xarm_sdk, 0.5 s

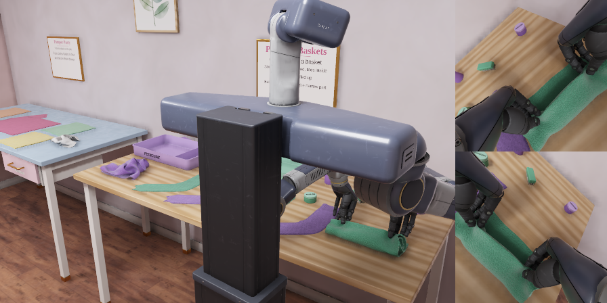R 572 -77 51, -39 1 -92, 90 23 -38, 3, tips 17 35 125, 21 53 126, 4 53 125, -13 48 121, -27 50 109. L 562 84 51, -38 -5 -92, -92 12 38, 0, tips 18 -37 126, 28 -50 126, 4 -48 124, -13 -47 121, -27 -49 109. Base. Camera -668 -458 751, 71 62 -32, 65 -76 -2
right.set_servo_cartesian([572.4, -77.3, 50.6, -157.8, -5.8, 101.8])
right.set_gripper_position(26)
right.move_thumb(17.2, 35.4, 125.5)
right.move_index(20.8, 53.4, 125.6)
right.move_middle(4.4, 53.1, 124.6)
right.move_ring(-12.9, 48.4, 121.3)
right.move_little(-27.1, 49.8, 109.5)
left.set_servo_cartesian([562.1, 83.9, 51.4, 157.8, -5.5, -95.2])
left.set_gripper_position(0)
left.move_thumb(18.1, -37.0, 125.8)
left.move_index(27.5, -49.8, 125.5)
left.move_middle(3.7, -47.7, 124.2)
left.move_ring(-12.6, -46.7, 121.2)
left.move_little(-27.2, -49.0, 109.2)
base.move(0.0, 0.0, 0.0)

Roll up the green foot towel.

right.set_servo_cartesian([580.7, -77.4, 41.7, -156.0, -5.9, 101.7])
right.set_gripper_position(0)
right.move_thumb(17.5, 62.0, 115.1)
right.move_index(19.9, 40.8, 120.5)
right.move_middle(4.8, 48.5, 122.7)
right.move_ring(-12.8, 48.1, 121.2)
right.move_little(-27.0, 49.8, 109.5)
left.set_servo_cartesian([571.3, 84.6, 43.1, 156.0, -5.9, -94.9])
left.move_thumb(17.7, -66.3, 113.7)
left.move_index(19.8, -36.2, 119.8)
left.move_middle(4.3, -43.7, 122.3)
left.move_ring(-12.6, -46.5, 121.2)
left.move_little(-27.0, -49.4, 109.2)
base.move(0.0, -0.1, 0.0)
